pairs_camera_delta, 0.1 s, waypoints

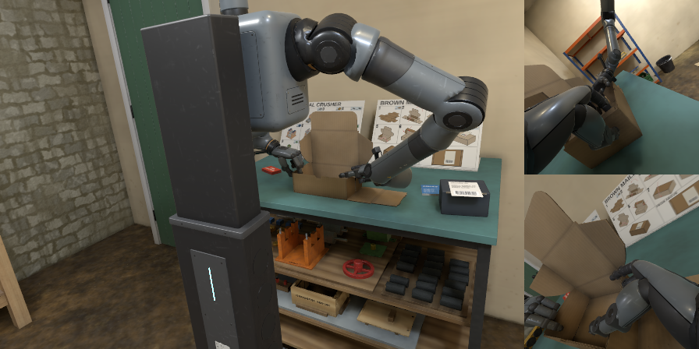R 313 -1 1246, -76 17 63, 60 -21 77, 58, tips 25 -2 124, 29 101 125, 6 43 75, -13 40 66. L 135 4 1336, 43 90 8, -71 28 65, 2, tips 16 -35 122, 25 -60 124, 6 -46 61, -14 -43 56. Base. Camera 482, -10 -95 -30

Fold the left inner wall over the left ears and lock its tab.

R: position x=+2 y=+0 z=+3 rotation rx=+0.1 ry=+0.2 rz=+0.0 grip=-1 thumb thumb_x=+0 thumb_y=+0 thumb_z=+0 index index_x=+0 index_y=-3 index_z=+1 middle middle_x=+0 middle_y=+0 middle_z=-1 ring ring_x=+0 ring_y=+0 ring_z=+0 | L: position x=+2 y=+19 z=+5 rotation rx=+0.0 ry=-0.9 rz=+3.0 grip=-2 thumb thumb_x=+2 thumb_y=-5 thumb_z=-1 index index_x=-1 index_y=+7 index_z=-3 middle middle_x=+0 middle_y=+1 middle_z=+2 ring ring_x=+0 ring_y=+0 ring_z=+0 | base forward=+0 left=+0 turn_left=+0.0
